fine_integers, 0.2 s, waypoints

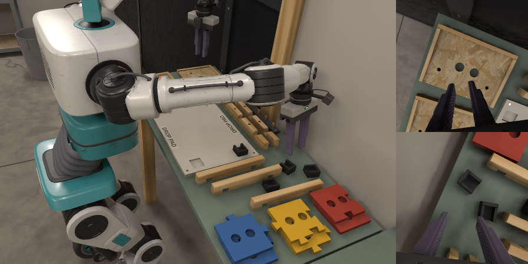R 591 -310 42, 3 -17 -99, -99 -16 0, 56. L 581 299 130, 0 0 -100, 41 -91 0, 26. Base. Camera -125 -842 707, 42 68 -60, 87 -50 5
59126,-30967,4221,23045,-19559,1995,5605,58142,29859,13050,30718,6511,51,2583,0,0,0

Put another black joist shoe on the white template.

58480,-31288,4221,23034,-19629,1943,1705,58142,29858,13060,30720,6510,50,2583,8,-2,-4
